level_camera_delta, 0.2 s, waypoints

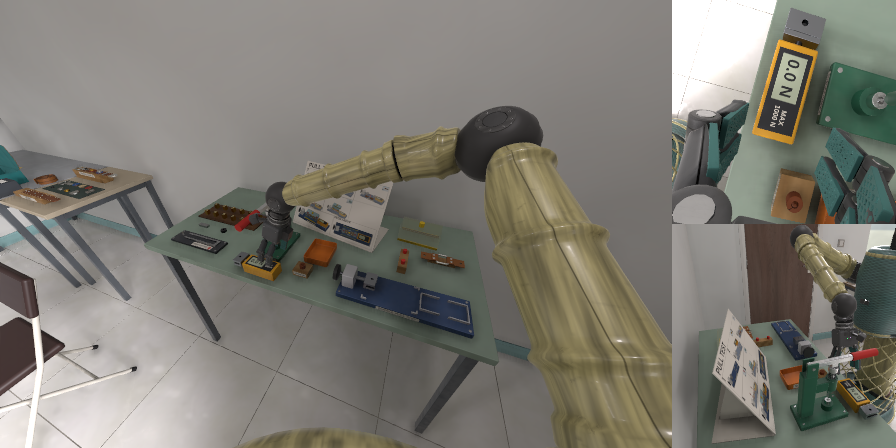R -214 514 569, -28 95 10, 37 1 93, 76. Base. Camera 625, 0 57 82, 100 0 0

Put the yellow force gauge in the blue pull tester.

R489515502501500501500 B500500500
